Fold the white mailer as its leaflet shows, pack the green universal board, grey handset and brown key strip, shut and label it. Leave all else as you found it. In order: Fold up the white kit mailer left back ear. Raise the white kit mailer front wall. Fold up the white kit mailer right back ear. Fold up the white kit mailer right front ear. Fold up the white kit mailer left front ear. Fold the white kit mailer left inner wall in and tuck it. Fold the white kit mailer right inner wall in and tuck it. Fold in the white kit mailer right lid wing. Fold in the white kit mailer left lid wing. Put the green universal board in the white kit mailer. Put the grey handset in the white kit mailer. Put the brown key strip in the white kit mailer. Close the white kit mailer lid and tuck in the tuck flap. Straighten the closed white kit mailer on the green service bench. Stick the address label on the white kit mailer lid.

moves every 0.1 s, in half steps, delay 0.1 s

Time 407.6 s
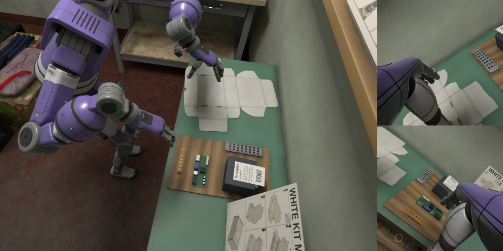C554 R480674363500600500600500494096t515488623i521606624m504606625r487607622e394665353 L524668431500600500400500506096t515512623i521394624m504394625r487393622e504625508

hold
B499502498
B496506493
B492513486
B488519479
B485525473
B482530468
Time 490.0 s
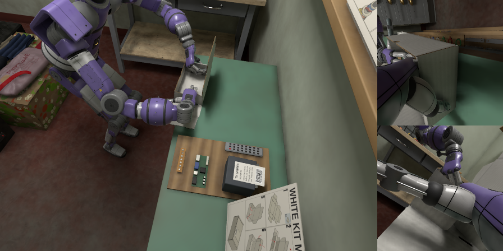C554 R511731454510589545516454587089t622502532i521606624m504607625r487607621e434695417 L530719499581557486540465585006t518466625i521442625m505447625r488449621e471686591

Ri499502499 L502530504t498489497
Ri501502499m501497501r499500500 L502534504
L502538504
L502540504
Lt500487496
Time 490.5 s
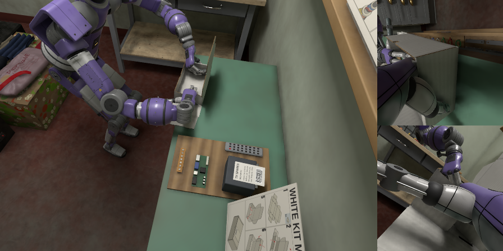C554 R511731454510589545516454587089t622502532i520606624m503607625r487607621e434695417 L530720498580558486540465585008t516468625i521444624m505447625r488449621e471687590

hold
hold
hold
L504526508
L504518508
L504512505
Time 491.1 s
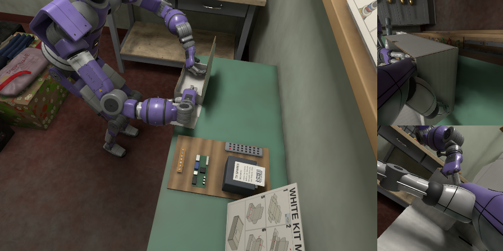C554 R511731454510589545516454587089t622502532i521606624m504607626r487607621e434695417 L529720498579560487540465585008t515468625i521444624m505447625r488449621e472687589

L504508505
L504508505
hold
hold
Lt498488497
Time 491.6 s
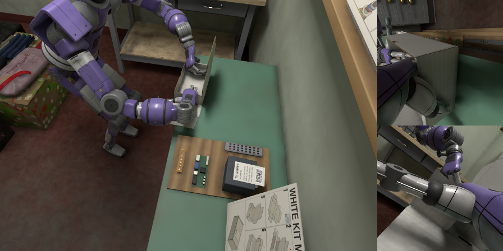C554 R511731454510589545516454587089t622502532i521606624m504607626r487607621e434695417 L530720498580558487540465585007t517467625i521443625m505447625r488449621e471687590

hold
L501516506t498489497m499500500
L502522504
L502528504i500503500
L501532506t499489497
L502536507
L502540507i500502499
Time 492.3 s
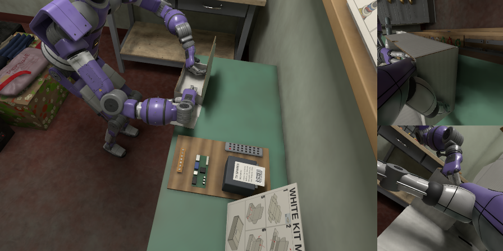C554 R511731454510589545516454587089t622502532i521606624m504607626r487607621e434695417 L530720498580558487539465585008t516468625i521444625m504447624r488449621e471687590

L502542507
L502544507
L504544508
L504544508
Lt500487497
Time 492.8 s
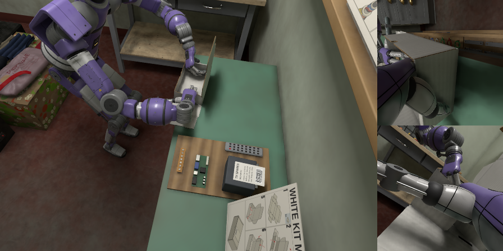C554 R511731454510589545516454587089t622502532i521606624m504607626r487607621e434695417 L529721498579560487540465585009t515470626i521444625m504447624r488449621e472687589

hold
hold
hold
R503484500 L506536509t501485496i500502499
R503458500 L506532509
R504432498i500502499m500500499 L505528506t501485496
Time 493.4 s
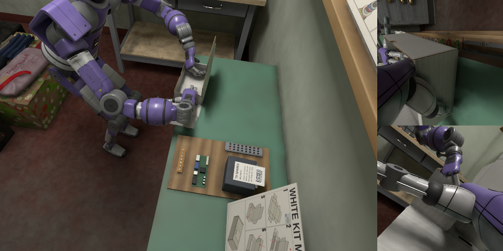C554 R511730454510589545517454587089t622502532i521605624m504606626r487607621e434695417 L529721498579561488540465585010t515470626i521444625m504447624r488449621e472688589

R503418500 L503524502
R503418500i500502499
R503428500i500502499e507478480
R503458500
R502486501i500502499
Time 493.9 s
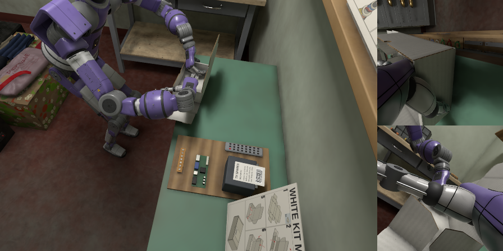C554 R511711454509589544517455588087t622502532i521602625m504606625r486607621e435691412 L530721498579559485542466584008t515467625i521442625m504447624r488449621e471686590

hold
Ri500502499
Ri500502499
R503502500
Ri501502499
R504502501
Ri500502499
Ri500502499
hold
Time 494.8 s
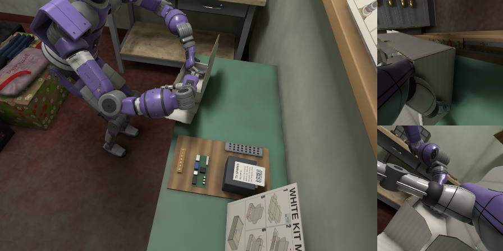C554 R511709454509589544517455587084t622502532i521596627m504606625r486607621e435690412 L530721498579559484542466584008t515467625i521442625m504447624r488449621e472686590

Ri500502499
Rt500503501i500506499
Rt500524512i501515495m500507499r499503499
Rt488558528i503531486m500524494r499513495
Rt461581535i505541475m500539484r498524488
Rt436578529i505535475m501536480r497526485
Rt445549517i503520483m501518488
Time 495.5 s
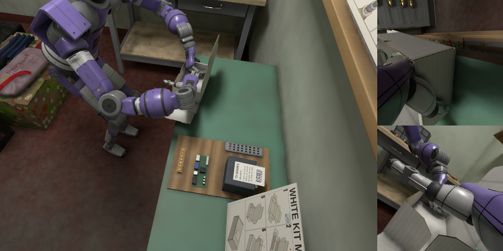C554 R511709454509589544517455587056t613554558i523621617m504631619r485621616e435690412 L530721498579559484542466584008t515467625i521442625m504447624r488449621e472686590

Rm500509491r498514488
Rt487505502i500499501m500503497r499508492
Rt497493507i494478516m499482512r500497502
R503502500t495479513i491446526m499433521r502452521
Rt486466513i492424519m501400490r506409502
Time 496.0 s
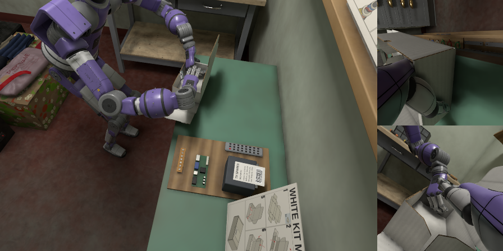C554 R511709454509589544517455587024t558601576i524633608m504648607r482642601e435690412 L530721498579559484542466584008t515467625i521442625m504447624r488449621e472686590

Rt473458503i498435505m503417455r507410463
Rt471462496i501461497r505447451
Rt480475493r502486467
Rt490488497i500495498m500499493
Rt495497497r500500494
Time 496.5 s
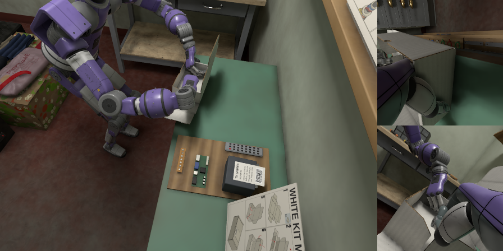C554 R511709454509589544517455587000t528548585i517550625m506544576r490540573e435690412 L530721498579559484542466584008t515467625i521442625m504447624r488449621e472686590

R506498512t498499498m500500499r500501495
R516494532497502498500i500501500
R525486559492504497500t499500498
R536480582491504496500t499501498i500502501
R540474596489506494500t499501498i500502501
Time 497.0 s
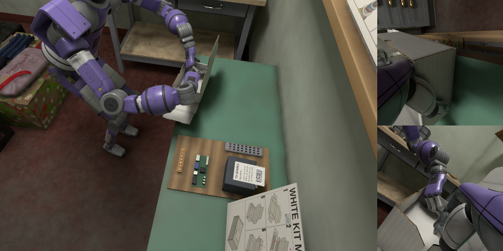C554 R513707460511590542518456588000t523543583i518546624m506543574r490541566e437690414 L530721498579559484542466584008t515467625i521441625m504447624r488449621e472686590

R544474601489506494500t499501498
R543474603489508494500
R542474600488508493500
R538482589490506493500
R533500575494504495500
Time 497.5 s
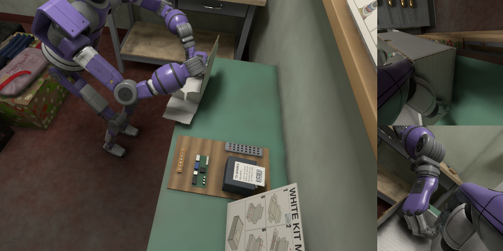C554 R524700485517593532521465591000t522544580i518548625m506543574r490541566e448686426 L530721498579559484542466584008t515467625i521441625m504447624r488449621e472686590

R526520552497502498500
R519534535
R511532516
R506520505
hold
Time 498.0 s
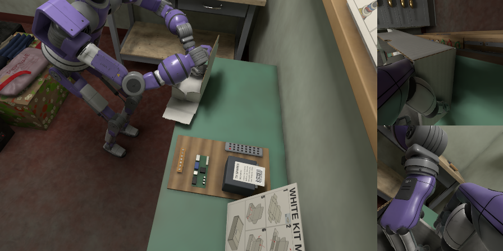C554 R530704498520594529521467592000t522544580i518548625m506543574r490541566e453685435 L530721498579559484542466584008t515467625i521441625m504447624r488449621e472686590

hold
hold
L502518504
L502512501
L503506500
L501502498
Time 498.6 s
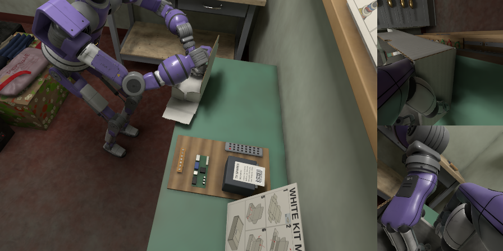C554 R530705498520594529521467592000t522544580i518548625m506543574r490541566e453685436 L530721498579559484542466584008t515466625i521441625m504447624r488449621e472686590

L500502500
hold
L502504501
hold
hold
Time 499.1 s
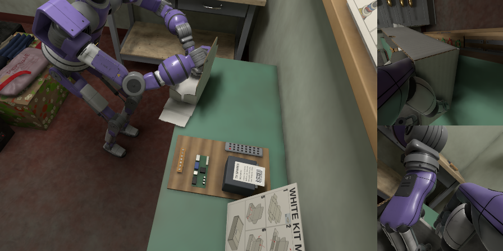C554 R530705498520594529521467592000t522544580i518548625m506543574r490541566e453685435 L530721498580557484541465584007t516465625i521440625m504446625r488449621e471687591

R495502496 Lt500491497i499507498m501502499
R493502492
R494504491
R498508496
R500510500
R502512501
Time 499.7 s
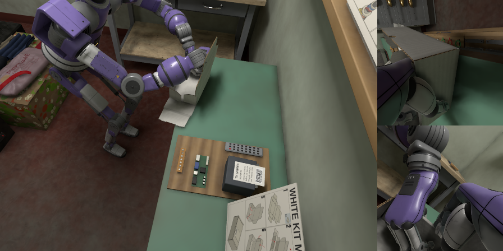C554 R529706497520594529522467592000t522544580i518548625m506543574r490541566e452686434 L530720498581557484541465584006t516465625i521441625m505446625r488449621e471687591

R502512501
R500514500
R500518500i499500500
R499522502
Lt498492497
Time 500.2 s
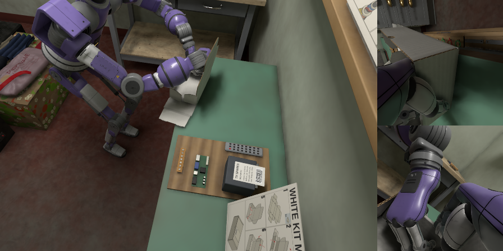C554 R529707497520593529521466592000t522544580i517548625m506543574r490541566e451687435 L530721498580557484542465584006t517464624i521441625m505446625r488449621e471686591

Ri500499500
hold
hold
R498526499
R498532499
R498536499496500502500
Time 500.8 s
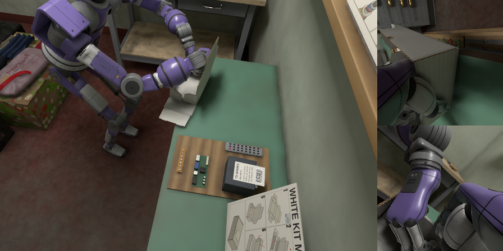C554 R529707497521593530521466592000t522544580i517548625m506543574r490541566e451687435 L530721498580557484542465584006t516465624i521441625m505446625r488449621e471686591

R500538500
Lt497492498i500507498
hold
R500540497i500498499
hold
hold
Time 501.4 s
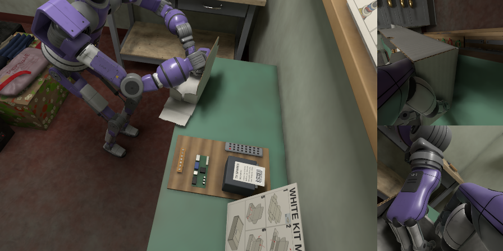C554 R529707497522593530521465591000t522544580i517549625m506543574r490541566e451687435 L530721498580557483542465584006t516465625i521441626m505446625r488449621e471686591

R500528500i500497499
R498516499i501495498e501496496
R500504500
R500494500i500496499
R500492500i500498499
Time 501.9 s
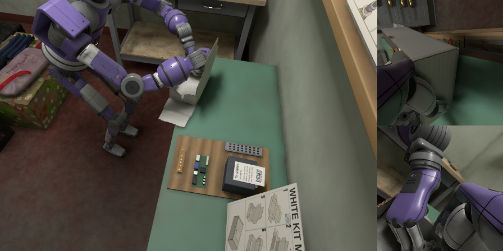C554 R529707497520594529521467592000t522544580i517548624m506543574r490541566e451686434 L530721498580557484542465584006t516465625i521441626m505446625r488449621e471686591

Ri500498500
Ri500502501
Ri500501500
Ri500502501
hold
R500498500i500500501
R499498502i500499500
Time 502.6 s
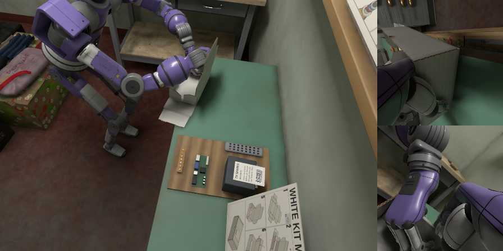C554 R529706497520594528521468592000t522544580i517548625m506543574r490541566e452686434 L530720498581557484541465584006t516465625i521441626m505446625r488449621e471686591

hold
hold
hold
R488494483 Lt498496499i500503499m500501500
R473486462 Lt500499500i500501500m500501500
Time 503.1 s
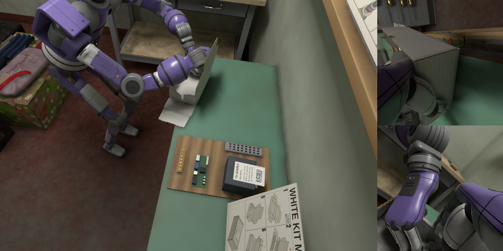C554 R529705497520594528521468592000t522544580i517547624m506543574r490541566e452686434 L530720498581557484541465584006t516465625i521441626m505446625r488449621e471686591

R459482441500504500500 Lt500501500i500499500m500499500r500499500
R449482431500508503500 Lt500502500i500498500m500498500r500498500
R441488422500516507500 L502500501494502498500t499502500i500498500m500497500r500497500
R433494416498522509500 L502494501490502500500t500502500i500497500m500497500r500496500
R430498417500526510500 L500490503486502502500t499504499i500497499m500494500r500491500
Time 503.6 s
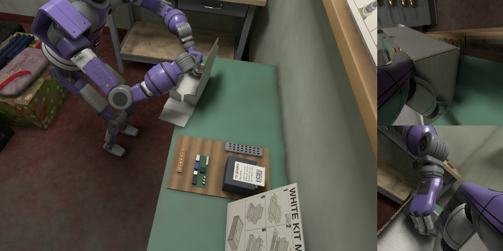C554 R516701480520594526530468590000t522544580i517547624m506543574r490541566e442690420 L530720498580557482542467585012t516468625i521438626m505444625r488447621e471686591

R430498417500526510500 L500486500486502502500i500499499m500494500r500491500
R430500414500526510500 L498484499486504502500t499501500e492494514
R429500411500526510500 L498484499486504502500
R430498414500528510500 L500486500486502502500
R433498419498526509500 L500488500488500503500i500500501
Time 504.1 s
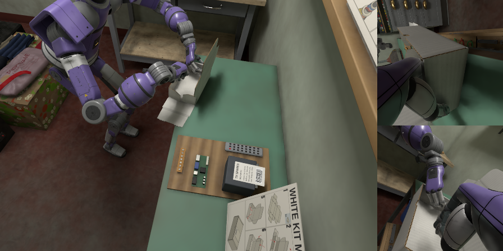C554 R498701458519596521552472580000t522544580i517547624m506543574r490541566e420693404 L530716498579556474545478587018t515470625i521437625m505437625r488437621e469684594

R442500428498522509500 L502492501
R452500441500518507500
R474500468501510506500
R491500488
hold
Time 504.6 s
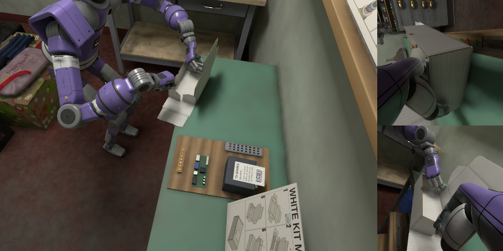C554 R486700444517597518566475571000t522544580i517547624m506543574r490541566e401690394 L530715498578556471545483588018t515470625i521437626m505437625r488437621e469683596

hold
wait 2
R500500500 L497500500
hold
hold
L500500500
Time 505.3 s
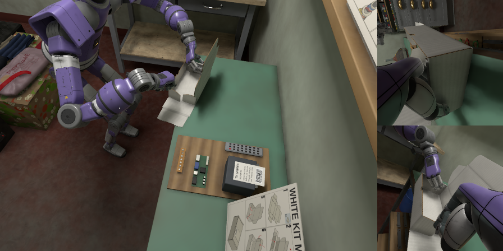C554 R486700444516597518566475571000t522544580i517547624m506543574r490541566e401690394 L529715498578556471545483588018t515470625i521437626m505437625r488437621e469683596

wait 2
Rt499501502i499504501m500500501
Rt499498518i499518504m499501512r500499505
Rt496481538i500536504m498512532r499500525
Rt495458540i502546500m498541546r498527550
Rt495448524i504540496m499554538r498554550
Rt498463507m500545518r498564528
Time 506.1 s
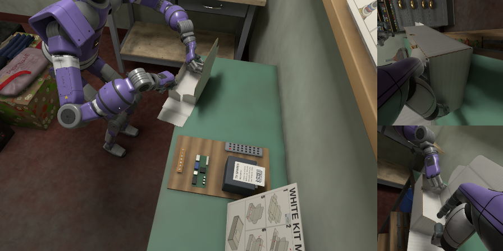C554 R486700444516597518566475571025t518528617i517581629m504555608r489542594e401690394 L529715498578556471545483588018t515470625i521437626m505437625r488437621e469683596

Rt499482498i503511497m500527502r500536506
Rt500493498i501503499m500513499r500518498
Rr500507498
hold
hold
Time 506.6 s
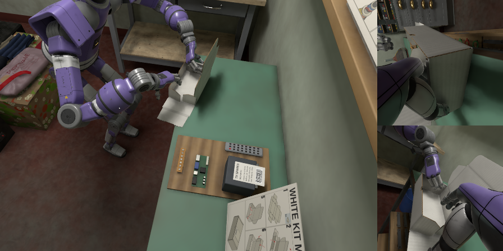C554 R486700444516597518566475571096t515489623i521606624m504606625r488604622e401690394 L529715498578556471545483588018t515470625i521437626m505437625r488437621e469683596

Rr500501500
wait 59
R490508497504504495500t500509502i500493501m500496500r500496500 L497494500500496507500t500502500i500498500m499497501r500497500
R475516496508506489500t500510502i500491501m500491500r500494500 L496486502499490514500t500508500i500492500m499491501r500491500
R459526494515508484500i500492501m500495500 L494478501499486522500t500513499i500487499m500486500r500488500
R452530494519512479500m500495500r500495500 L493476502499482527500t500515500i500486500m500486500r500487501
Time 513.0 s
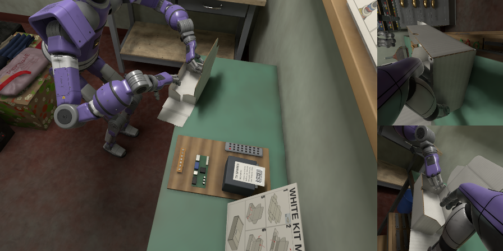C554 R484702444520596521566471569091t515494624i521599625m504602625r488603621e396691394 L529714498576559474543485589023t515472625i521434626m504434626r488434621e469683596

R448536493520514477500t500502500i500498500m500499500r500495500 L493474502500478530500t500510500i500490500r500490500
R442538494521514476500t500510501i500494501m500497500 L495472504500476533500r500494500
R440542492523514477500t500501500i500499500m500499500 L495472504500476533500
R445546493523514477500t500498500i500502500m500498500 L494472505499478532500
R454566495520516477500t500495499 L494472505499478532500
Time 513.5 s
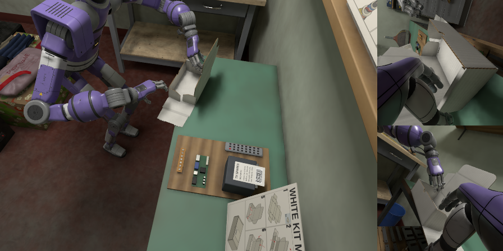C554 R471710443542584533565446554077t515503625i521592626m504597625r488597621e365692401 L527708499561578486528495596052t515486625i521420626m504420626r487419621e473682592

R464586498517518478500 L495474504500478533500
R480600500513518480500 L495480496499478534500
R492604501511514483500 L495488486499482534500
R502602504508512486500 L494496475499486537500
R512594501506510489500 L491504468499488537500
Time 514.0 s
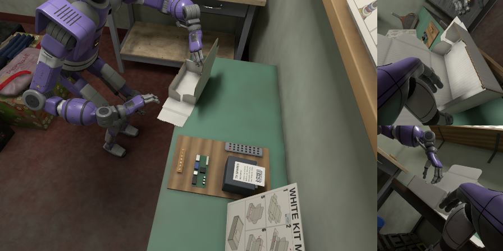C554 R464731442562569537559428535083t515498624i521596626m504596625r488597621e351704430 L524703499537593495510501600052t515487625i521420626m504420626r487419621e479682587

R529578495503508492500 L492508464498488539500
R544556488 L492512464498488536500
R548528486 L494530468497486530500
R541508486 L493552472499484524500
R523500490 L495570484499484514500
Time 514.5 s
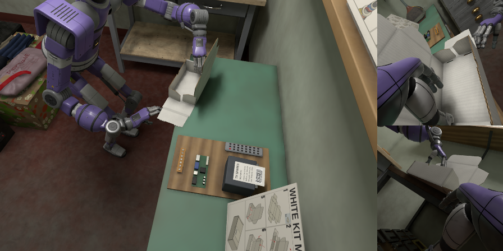C554 R472748441568563536556423529083t515498624i521596626m504596625r488597621e364713440 L521706491506600496497504600052t515487625i521420626m504420626r487419621e484685575

L496574492499486504500
L497564498500488500500
R500498500 L500546500
L501536498
L500530500
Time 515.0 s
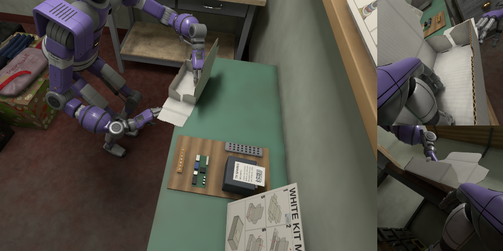C554 R475748439568564536557423530083t515498624i521596626m504596625r488597621e366714438 L520722488500600497486503599052t515487625i521420626m504420626r487419621e480691574

L499528502500500500500
hold
L499526502
hold
R503498500t500503500i500498500m500497500r500497500
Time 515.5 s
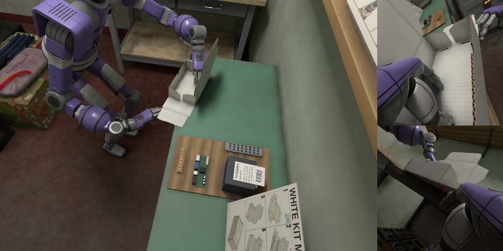C554 R475748439568564536557423530083t515498624i521596626m504596625r488597621e366714438 L520723488500600498486502599053t515488624i521420626m504420626r487419621e480691573

R502480497500496500500t500509500i500493500m500492500r500491500e493492480 L499524502t500498501
R502460494500492500500t500512500i500489500m500488500r500487500 L499520502
R501448488500486500500t500512500i500489500m500488500r500488500
R505442484500480500500t500510500i500490500m500489500r500494500 Lt499498500
R506446485500476500500t500504500i500499500m500499500r500496500 Lt499497500
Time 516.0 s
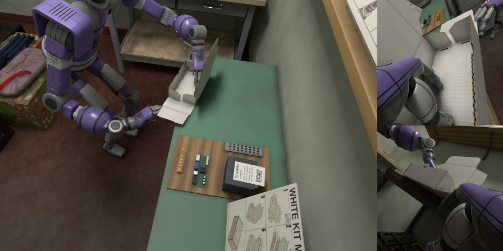C554 R475741438566564539555423533060t515509624i521585626m504584625r488584621e365712432 L520723488500600498486502599053t515488625i521420626m504420626r487419621e480691573

R510448487500476500500t501516498i500492499m500496499r500497500
R512448494499478502500t502530493i500483497m500492498
R515446496498476503500t503537488i500477495m500488497
R517446498498476503500t499489502i500503501m499502501
R517446498498476503500m499507502
